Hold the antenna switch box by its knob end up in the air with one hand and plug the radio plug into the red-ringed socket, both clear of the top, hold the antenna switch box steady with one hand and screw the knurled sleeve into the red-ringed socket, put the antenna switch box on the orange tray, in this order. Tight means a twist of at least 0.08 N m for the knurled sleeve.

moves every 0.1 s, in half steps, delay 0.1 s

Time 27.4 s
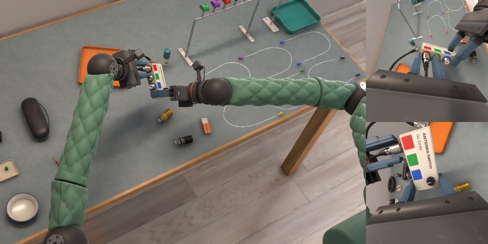C555 R538863521423556530562558553055e705844517 L528847532562558552539535415026e481852382

L501496496430434442500
L501498496437440447500
L500496498461464468500
L500496498486486487500
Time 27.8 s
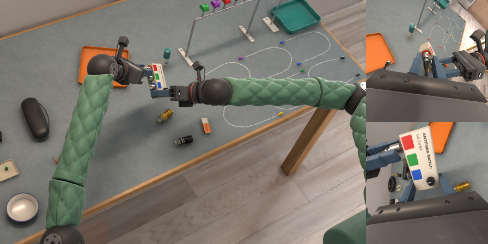C555 R538863521423556530562558553055e706844517 L528847532562558553576470443026e479848381

L501496496498498498500
L499496496502500500486
hold
hold
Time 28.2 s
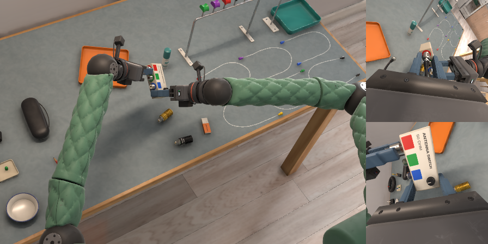C555 R538863521423556530562558553055e706844517 L528847532562558553578463449025e479848381

hold
L503496496505504505500
L503496496528526524493e509506514
L503496496553550543500
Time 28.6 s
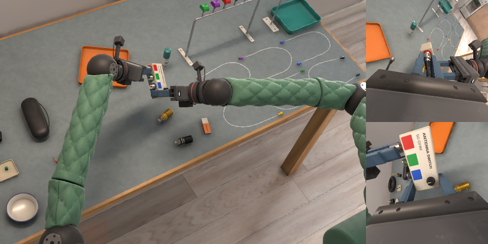C555 R538863521422555530562558553055e706844517 L528847532562558553578465448017e479848381

L501496496565560553504
L501498496567562554500
L503498496569564556500e515518515
L503498496569564556500
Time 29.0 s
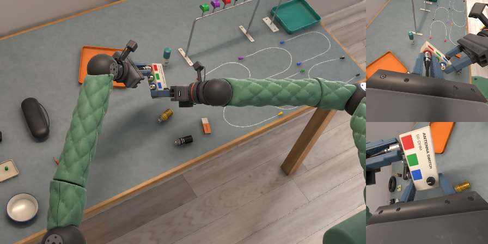C555 R538863521422555531562558553055e706845517 L528847532562558553553519417017e480851382

L503496494567564556500
L503496494569564556500
L503498494567564556500e513512515
L503498494569566556500
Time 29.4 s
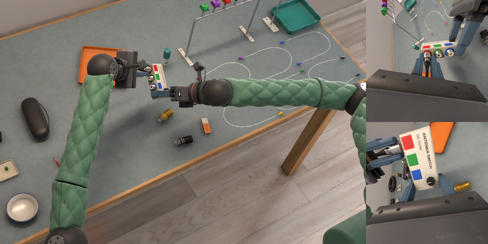C555 R538863521422555530562558553055e706845517 L528847532562558553495570429017e482854383

L503498494567564556500
L503500494569564556500
L503498494569564556500e513512515
L503498494567564556500
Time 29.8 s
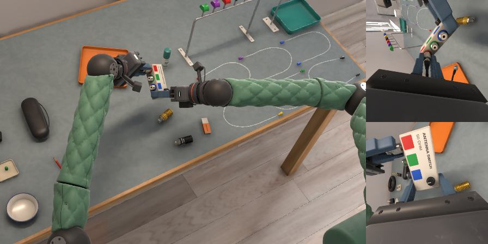C555 R538863521422555530562557554055e706844517 L528847532562558553440578485017e483857383

L501498494566564558500
L501500494568564558500
L501500494567564556500
L501500494567564556500e512508512
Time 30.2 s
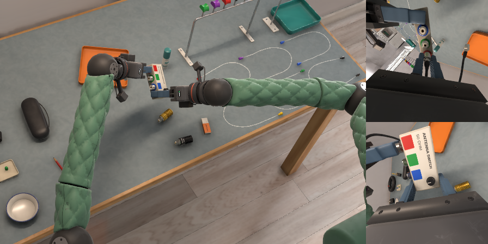C555 R538863521422556530562557554055e706844517 L528847532562558553422539549017e485859384

L501498494568564558500
L501498494568562558500
L501498494567562556500
L499498496567562556500e510506512
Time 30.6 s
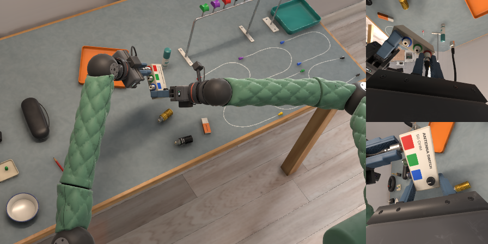C555 R538863521423556530562557553055e706844517 L528847532562558553451475584017e486860385

L499500496567562556500
L499500496569564556500
L499498496568564558500
L497500495568562558500e508504510
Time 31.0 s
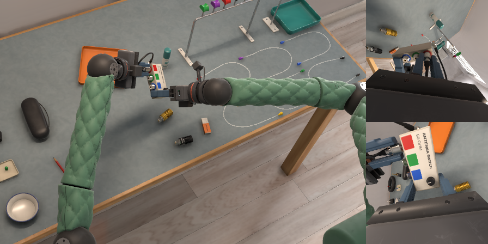C555 R538863521423556531562557553055e705844517 L528847532563557553510427568017e487862385

L493504497575566564500
L494498497565556555500
L496498497540534534500
hold
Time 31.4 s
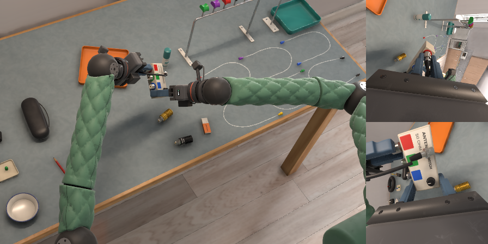C555 R538863522423556530563558553055e705844517 L528847532563558552562422512017e488863386

hold
hold
L501496496500500500500
hold
hold
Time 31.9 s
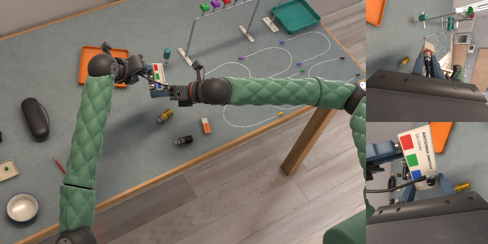C555 R538863522423556530563558553055e705844517 L529847532563558552566425503017e488863386

hold
L496500497488486489510
L494500499472472476509
L494498499452456462500
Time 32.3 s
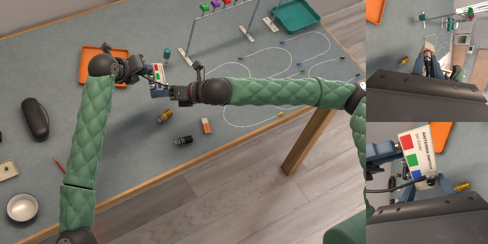C555 R538863521423556530562558553055e705844517 L529847531562558553564423509018e488863386

L498496498439444449500
L501496496432436442500e501494506
L501496496430434442500
L499494496431436444500
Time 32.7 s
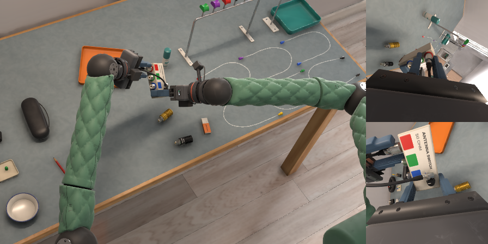C555 R538863521423556530562558553055e705844517 L528847532563558553521423560027e487863385

L501498496431438444500
L498498498430436442500
L500496498430436442500e502492509
L500496498430436442500
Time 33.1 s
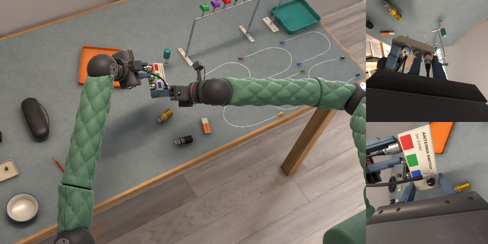C555 R538863521423556530562558553055e706845517 L528847532562558553459467585026e486862385

L501496496429434444500
L501496496430434442500
L500494498430436442500e502492509
L498496498432438442500
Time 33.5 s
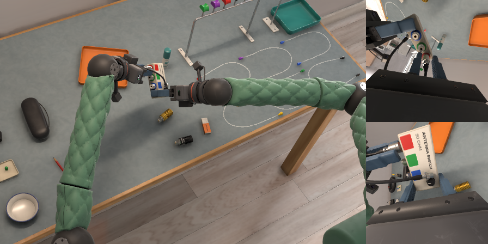C555 R538863521423555531562558553055e706845517 L528847532562558553423533554026e485860384

L498496498430434442500
L499498496430434442500
L499496496430436442500e501490506
L499496496430436442500
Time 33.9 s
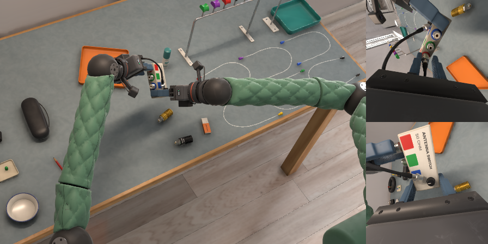C555 R538863522423556530563558552055e705844517 L528847532562558553437577489026e484858384

L498496498432436442500
L500498498432436442500
L500496498430436442500e500488508
L501496496432438442500
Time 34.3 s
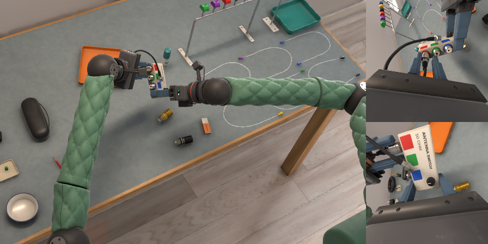C555 R538863521423556530563557552055e705844517 L528847532562558553493571430026e483856383

L501496496432438442500
L499496496432436442500
L498496498430434442500e499486506
L498496498430434442500
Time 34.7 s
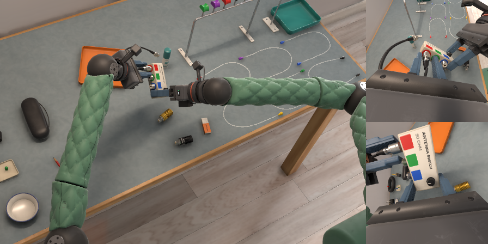C555 R538863521423556530563557553055e705844517 L528847532562558553552520417026e481853382

L501494496435440445500
L501498496460464466500
hold
L500496498498498498500
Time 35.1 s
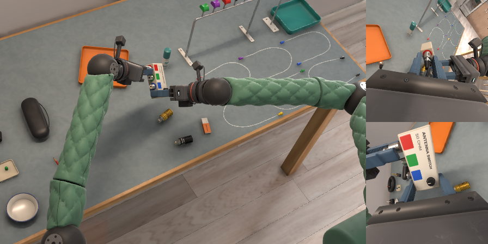C555 R538863521423556530562557553055e705844517 L528847532562558552578464448026e480850382

L501496496500500500486
L501496496502500500500
hold
hold
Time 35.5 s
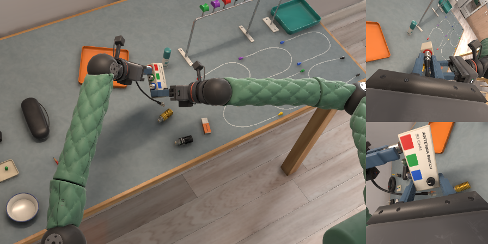C555 R538863522423556530562558553055e705844517 L528847531562558553578463449017e480850381

L498496498506504503500
L498496498528526524493
L500496498552548545500e513512515
L500498498565558553504
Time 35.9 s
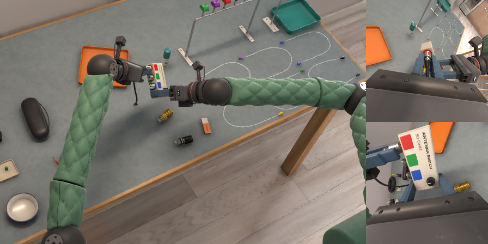C555 R538863521423556531562558553055e705844517 L528847532562558553575474440017e480851382

L501498496567562554500
L501496496565562553500e513514515
L501496496565562555500
L501498496567562556500
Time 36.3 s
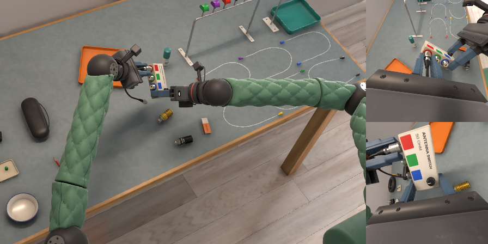C555 R538863521423555531562558553055e706845517 L528847532562558553539536415017e481854382

L503498494567562554500
L503498494567564556500e515514515
L503498494564564557500
L503498494564564557500
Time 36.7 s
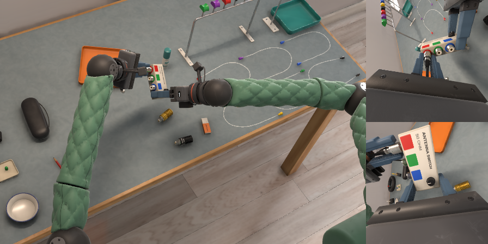C555 R538863521423556530562557553055e706845517 L528847532562557554479578441017e483856383

L503500494566564558500e513510515
L501500494565564555500
L502500492565564555500
L502502492565562555500
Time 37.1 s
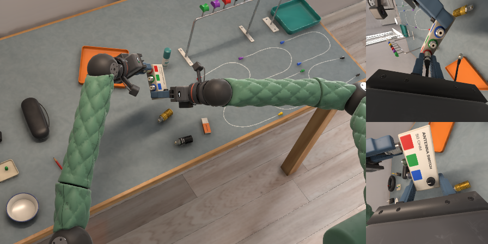C555 R538864521423556530562557554055e706844517 L528847532562558553431572503017e484858384

L501502494565562555500e510508510
L499500494565562555500
L499500494566562558500
L499500494564562557500
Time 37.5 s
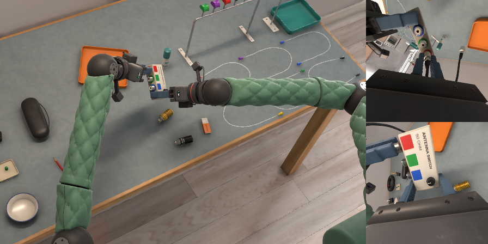C555 R538864521423557529562557553055e705844517 L528847532562557553425523562017e485860385

L499500494565562555500e510504512
L499502496566562558500
L497502495567560556500
L499500496566562558500
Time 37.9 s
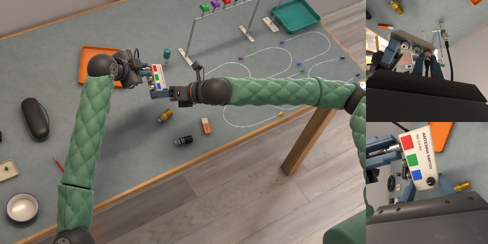C555 R538864521423557529563557553055e705844517 L528847532562557553465460585017e486862385

L497498495566562558500e508502510
L497498495567560556500
L494500497568562558500
L496498497567560556500
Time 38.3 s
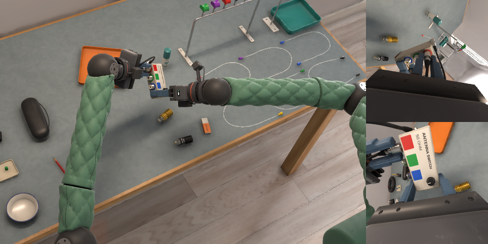C555 R538864521423556530563558553055e705844517 L528847531563558553526421555017e487863385

L496498497563556553500e507502507
L498498498541534532500
L498496498516514513500
L498496498
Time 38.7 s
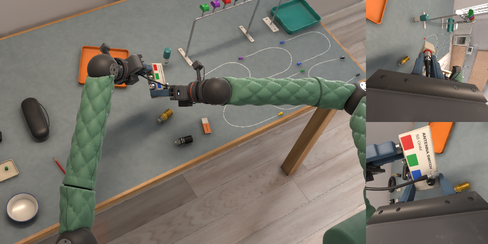C555 R538863522423556530563558553055e705844517 L528847532562558553566425505017e488864386

hold
L496496497498496498510
L496496497486486489509
L498496498472472476500
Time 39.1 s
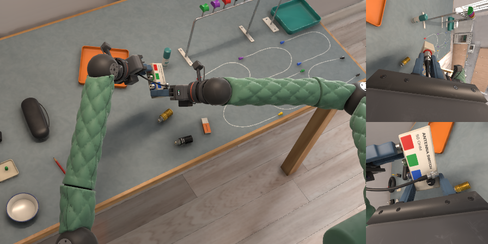C555 R538863522423556530563558552055e705844517 L528847531563558553566425503017e488864386

L498496498452456462500
L501496496437442449500
L500494498431436444500e501492506
L498498498432436442500
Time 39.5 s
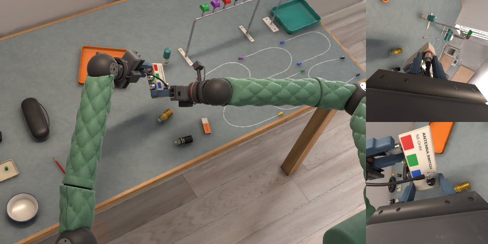C555 R538863521423556530562558553055e706845517 L528847532562558552537419546026e488863386

L499496496432436442500
L501496496430436442500
L500496498431436444500e502490509
L500496498430434442500
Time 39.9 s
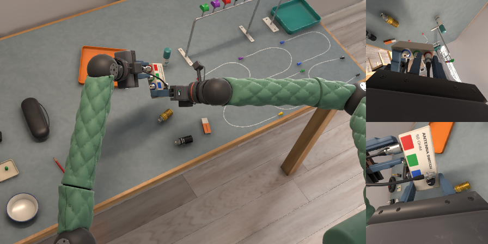C555 R538863521423556530562558553055e706845517 L528847532562558553474452584026e487862385

L501496496432436442500
L501498496430436442500
L498498498430436442500e500490508
L498496498431438444500
